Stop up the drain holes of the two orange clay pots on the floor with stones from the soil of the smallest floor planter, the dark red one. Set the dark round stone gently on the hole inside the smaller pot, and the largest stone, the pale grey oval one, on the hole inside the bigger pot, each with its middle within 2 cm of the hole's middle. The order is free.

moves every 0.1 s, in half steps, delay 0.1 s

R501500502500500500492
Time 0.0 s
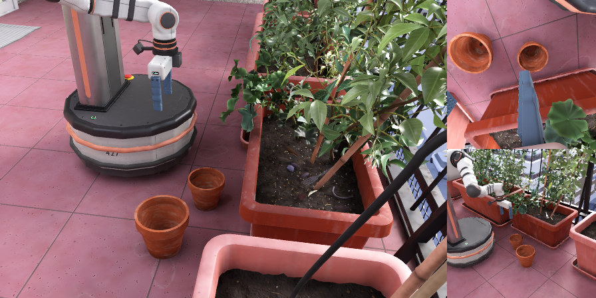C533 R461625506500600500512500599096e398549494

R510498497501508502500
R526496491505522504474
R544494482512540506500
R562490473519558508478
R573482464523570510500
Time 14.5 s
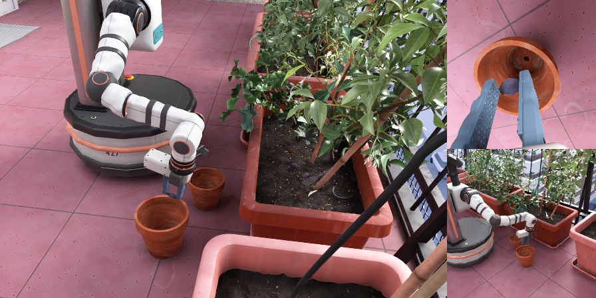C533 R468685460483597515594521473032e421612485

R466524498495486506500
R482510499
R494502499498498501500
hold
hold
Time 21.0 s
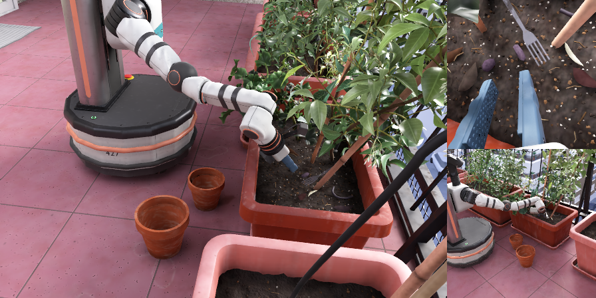C533 R554664473558578524539500408034e473611506

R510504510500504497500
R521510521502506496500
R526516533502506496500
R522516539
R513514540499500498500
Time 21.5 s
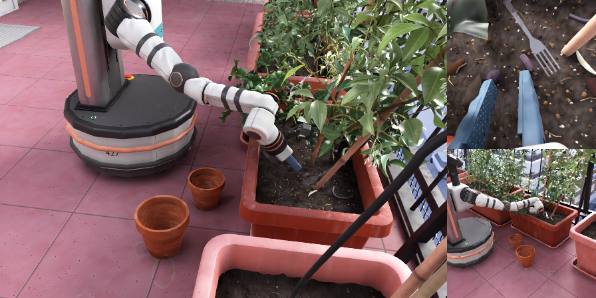C533 R559667479560577523535500406034e473614509

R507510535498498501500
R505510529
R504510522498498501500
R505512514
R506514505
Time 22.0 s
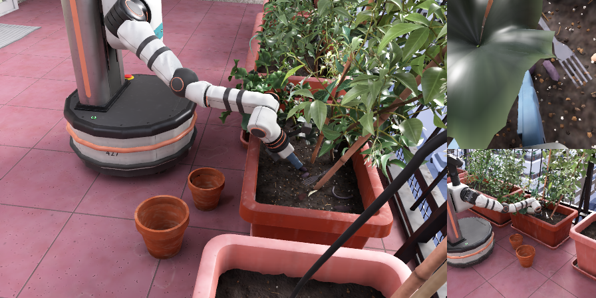C533 R561671486559577523537500407034e473617513

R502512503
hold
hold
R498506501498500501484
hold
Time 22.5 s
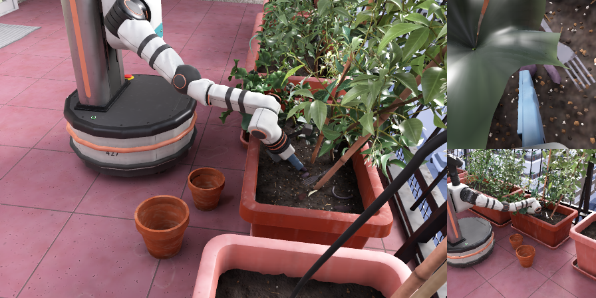C533 R561671486559577523537500407029e475616513

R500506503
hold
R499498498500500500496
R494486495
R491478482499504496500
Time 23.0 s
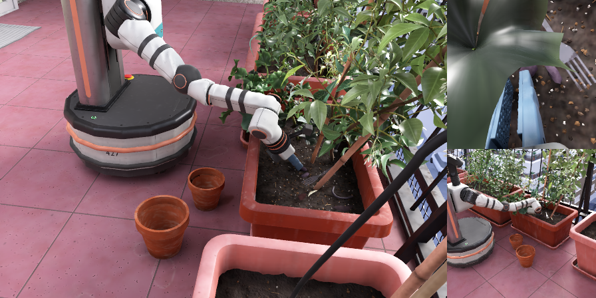C533 R561671486559578524537500407013e474616513

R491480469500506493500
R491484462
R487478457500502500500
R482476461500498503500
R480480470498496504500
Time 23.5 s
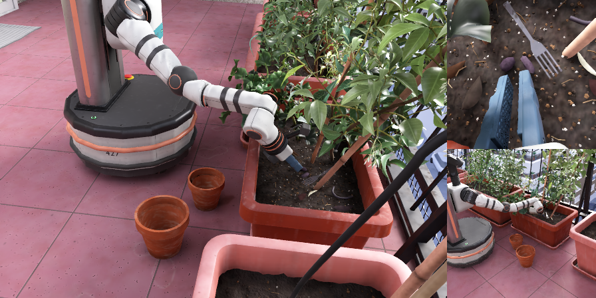C533 R557666475561576522535500406013e473613508

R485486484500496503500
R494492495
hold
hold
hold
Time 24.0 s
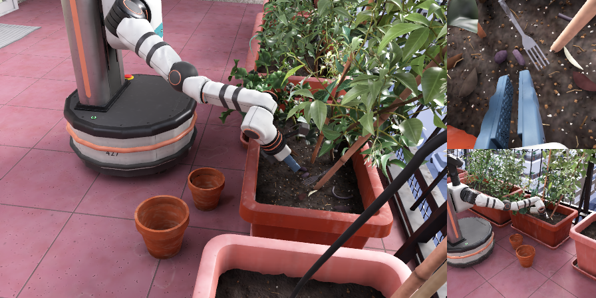C533 R556664473559577523536500407013e473611506

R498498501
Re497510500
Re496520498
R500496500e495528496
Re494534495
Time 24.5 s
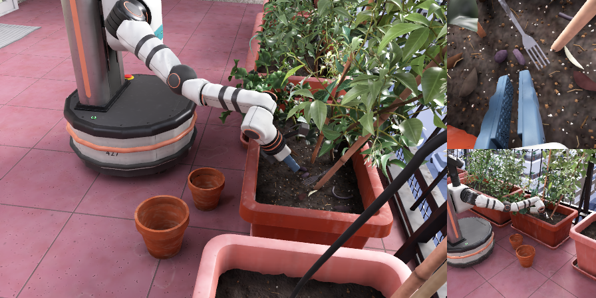C533 R556664473559577523536500407013e472614506

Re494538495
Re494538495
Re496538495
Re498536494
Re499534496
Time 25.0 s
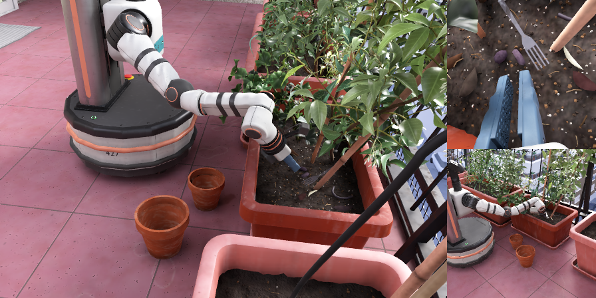C533 R556664473559577523536500407013e470625504

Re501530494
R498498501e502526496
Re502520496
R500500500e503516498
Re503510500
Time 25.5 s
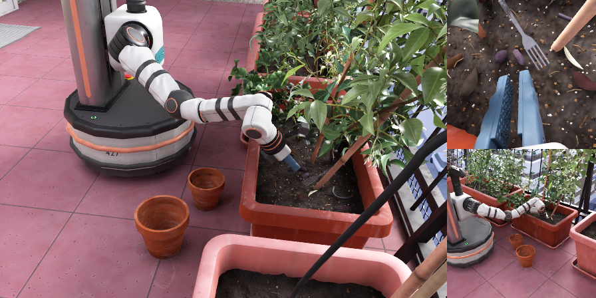C533 R556664473559577523536500407013e471632503

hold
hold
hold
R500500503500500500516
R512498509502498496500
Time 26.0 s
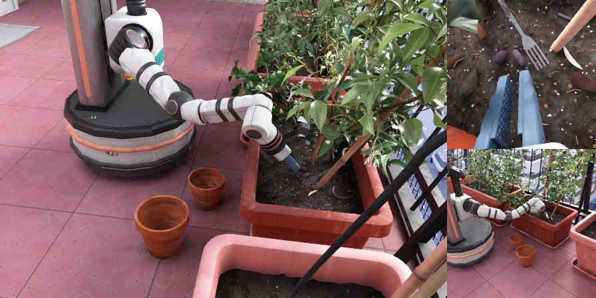C533 R556664473559577523536500407013e471632503

R523498517506498491520
R526500518504496489500
R522502516501496489500
R513500510501498492500
hold
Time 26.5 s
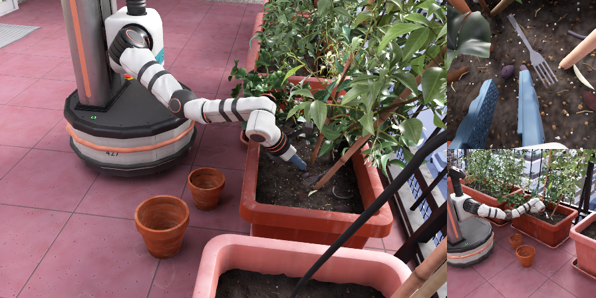C533 R561664477565571527539500408033e473632505

hold
R506510505506504501500
R513522510511508501500
R517524515
R517520519498500501500
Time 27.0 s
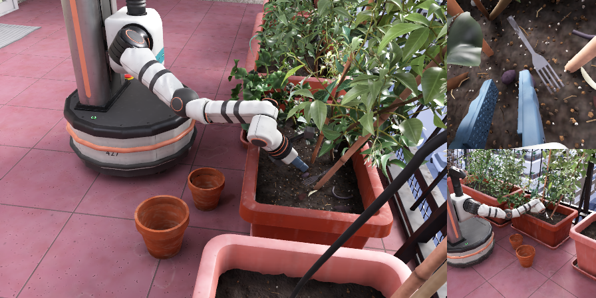C533 R564668479565570529536505407033e475630507

R517512519491496502500
R514508515490494503500
R512512509
R508516507497498500500
R502516506
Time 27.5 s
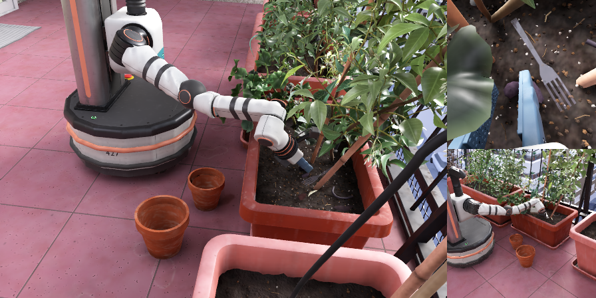C533 R568671482564572527539499408033e480625510

hold
hold
R496506498500500503484
hold
hold
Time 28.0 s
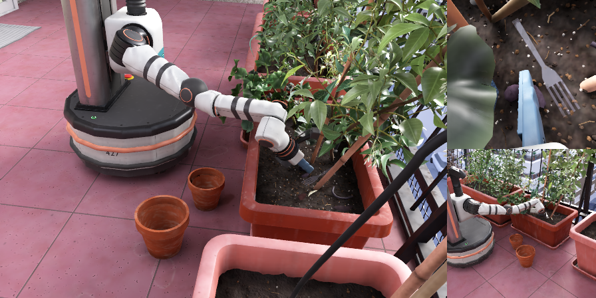C533 R568671483564572527539499408031e480624510

hold
hold
hold
R493500498501502502490
R486490495504504502500
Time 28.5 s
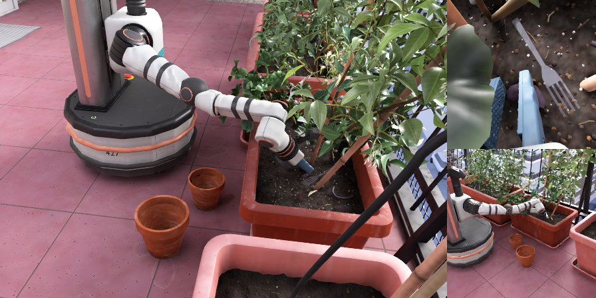C533 R568671482564572527539500408023e480625510

R481480492510506500500
R476476488519508498500
R470474488523504497500
R463460485519496495500
R453450488512486493500
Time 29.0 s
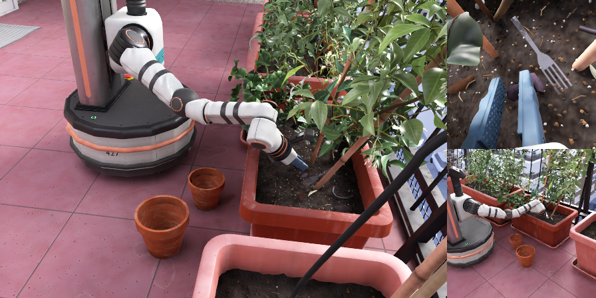C533 R561665479566566536536514408023e472631504

R443444491508478491500
R431444492505474486500
R424446496502470483500
R416454499501468484500
R409460499498468484500
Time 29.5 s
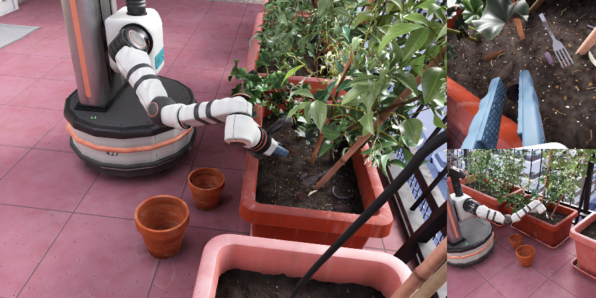C533 R542651477563557553558511419023e455631491

R407468501498468484500
R408476502496468485500
R422484504494472489500
R444488505495480494500
R467494503498488497500
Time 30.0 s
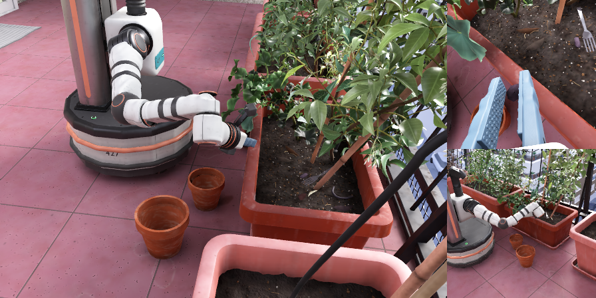C533 R521645477554553565577500436023e435623481

R486496501
hold
hold
hold
R500498500
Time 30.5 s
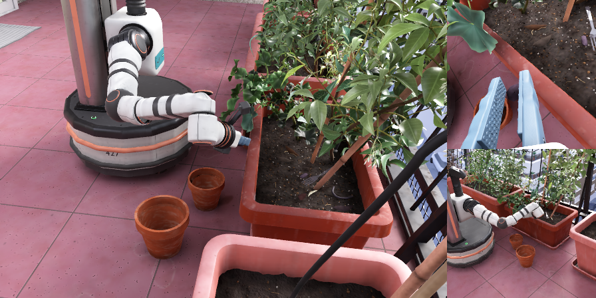C533 R519645478553553566578500438023e434622481

R500488500e501492502
R500474500e501478502
R498462501e500466500
R500454503e500460500
R500452503e502458499
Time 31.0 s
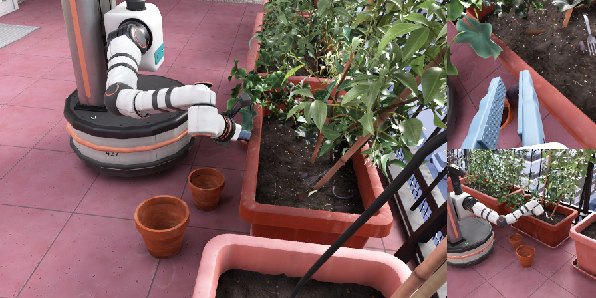C533 R519637478553553566578500438023e434615481

R500454500e503460500
R500458500e503460500
R498458501e500460500
R498462501e500462500
R500462500e501462502
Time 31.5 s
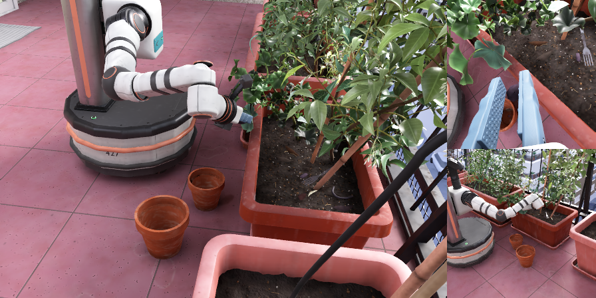C533 R519625477553553566578500438023e434604480

R500460500e501460502
R500458503e500460500
R500460503e500462500
R498460501e501462502
R500460500e501462502
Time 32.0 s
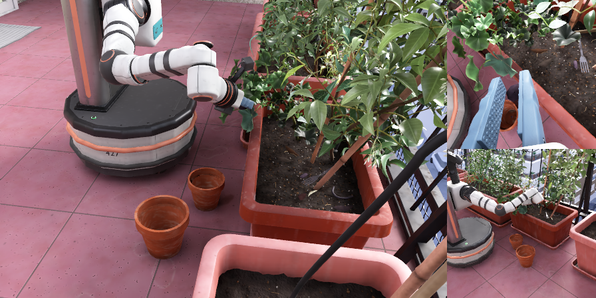C533 R519614477553553566578500438023e434593480

R500460500e501462502
R500460503e500462500
R500464503e500464500
R498472501e501466502
R500484500e501478502
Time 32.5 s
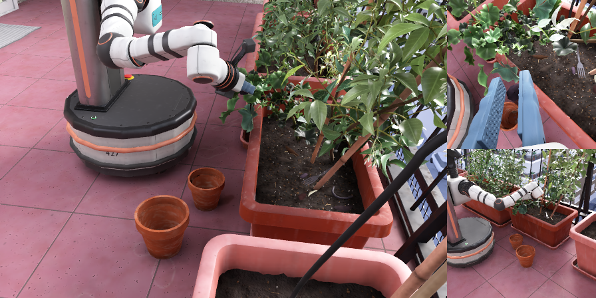C533 R519605477553553566578500438023e434582481

hold
hold
hold
hold
hold
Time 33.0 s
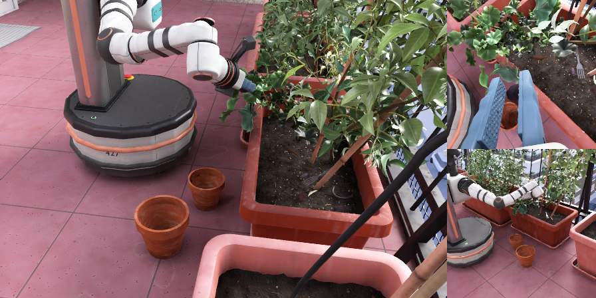C533 R519604477553553566578500438023e434581481

R495512506492490496500
R489528511483478491500
R482548519472462483500
R477562525464450480500
R473574528460442478500
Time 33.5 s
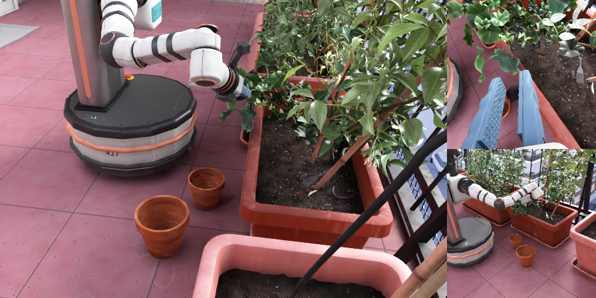C533 R516614481542560568590479463023e436586482

R472580529459436476500
R471580527459434476500
R469580526459432476500
R468580527462430476500
R468582527465430477500
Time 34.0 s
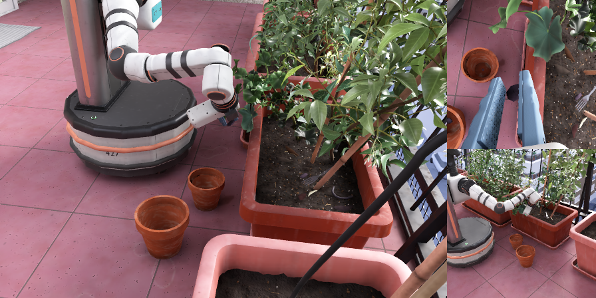C533 R508637488516578560583456534023e438597488

R468582524467430477500
R467582523467428477500
R467582523467428477500
R466582521469426479500
R465580520470426480500
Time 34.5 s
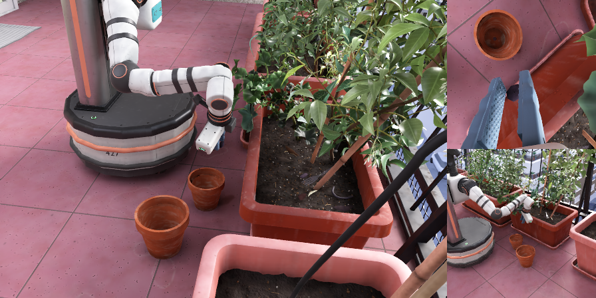C533 R499660495499592539529463588023e435610497

R465580520470426480500
R466580521470426480500
R466580521471426482500
R467576523471424485500
R471572525469424489500
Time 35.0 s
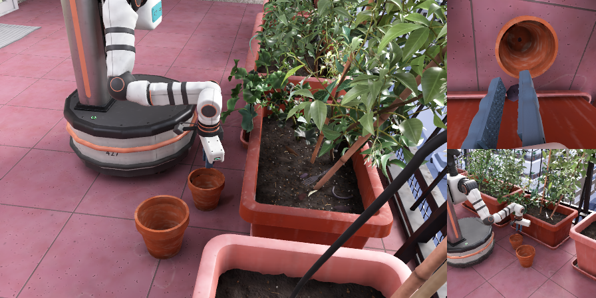C533 R489682500498599511457489590023e426624515

R478566527470428493500
R482560526472434499500
R490546520477448503500
R495530514484466502500
R498514507493482500500
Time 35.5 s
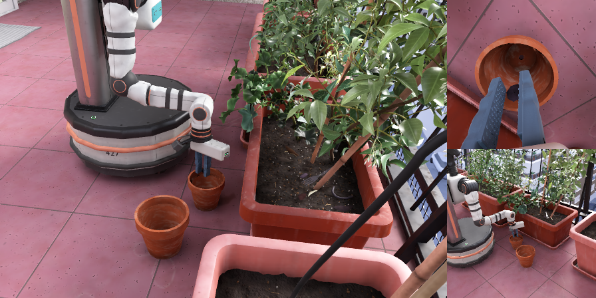C533 R485696506499599487417507555023e423629536

hold
hold
hold
hold
hold
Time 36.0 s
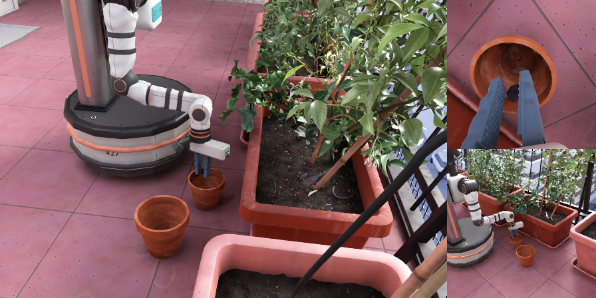C533 R485696506500599486415507553023e423629536

R502500499
hold
hold
hold
R502520499
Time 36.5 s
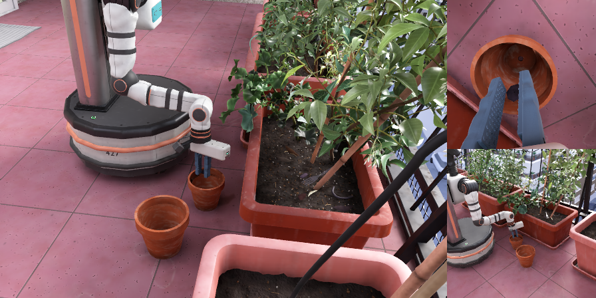C533 R485696506500599486415507553023e423629536

R502544496498502501500
R504562495
R504572495
R502568496
R502558499
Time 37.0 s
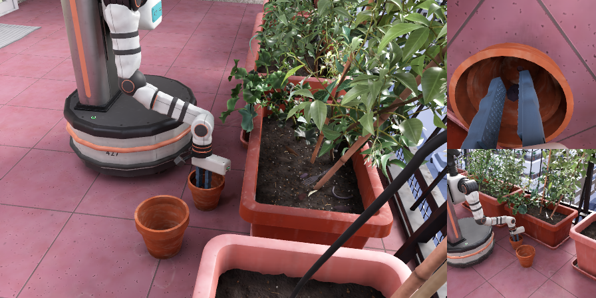C533 R486713505498599486416506553023e431629537

R500544500
R500532500
R501524502
R500518503
R500510500
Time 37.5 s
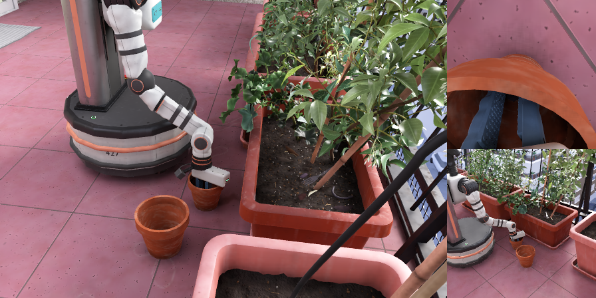C533 R486722505499599486416507553023e437629537

R499502498500500500510
hold
hold
hold
hold
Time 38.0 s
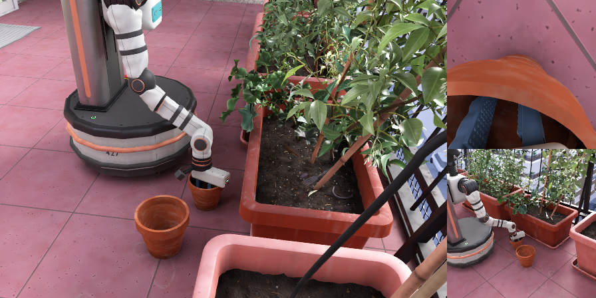C533 R486722505500599486416508553033e437629537

hold
R498482501
R498460501
R502442499
R502432499
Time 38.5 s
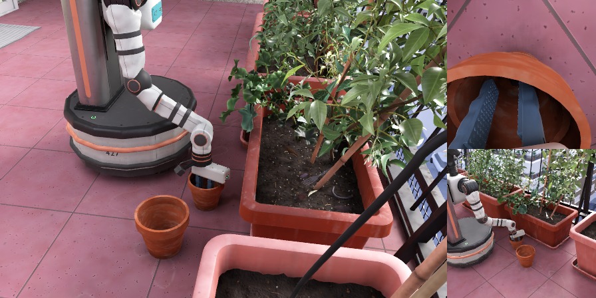C533 R486715505500599486416507553033e432629537

R500420500
R499412498500500500540
R496406495501500502540
R491404492501500502540
R482406486501500502540
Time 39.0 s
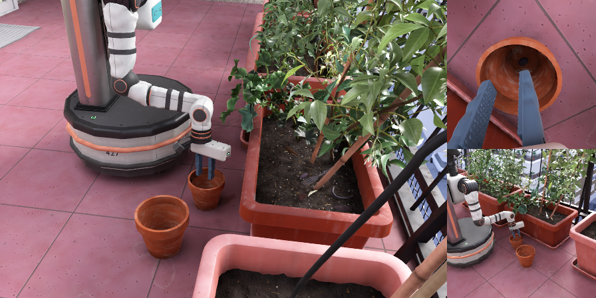C533 R485691504500599486416508553058e422629534

R477412483501500502538
R479432483500500503500
R486456488
R492478496
R497492500
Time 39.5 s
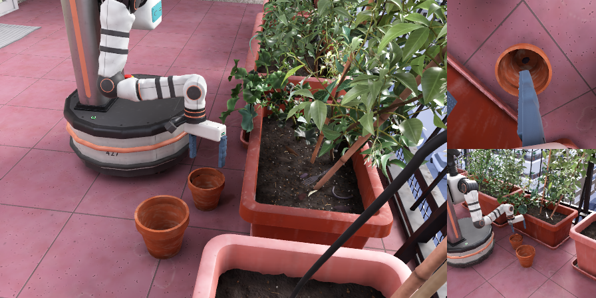C533 R481675500500599486416507553096e416626524

hold
hold
hold
hold
hold
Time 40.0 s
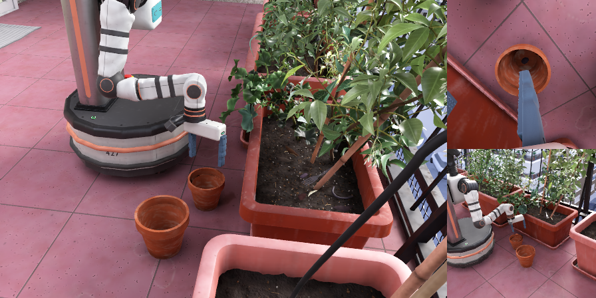C533 R481675500499599486416507553096e416626524

hold
hold
hold
hold
hold
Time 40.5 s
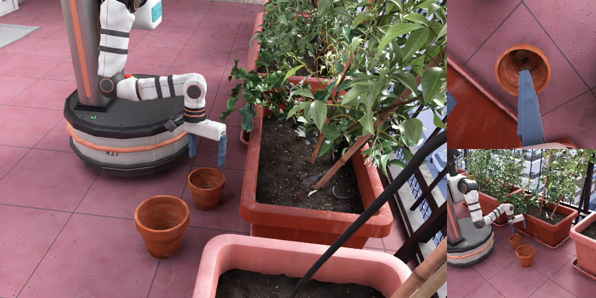C533 R481675500499599486416507553096e416626524

hold
hold
hold
hold
hold
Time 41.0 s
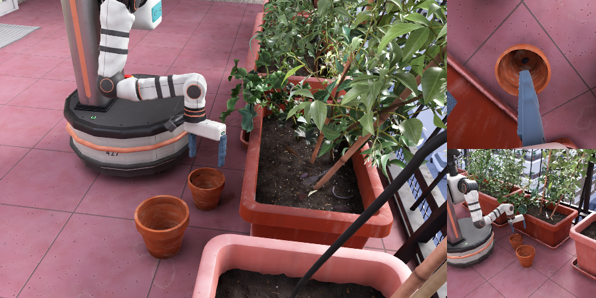C533 R481675500499599486416507553096e416626524

done
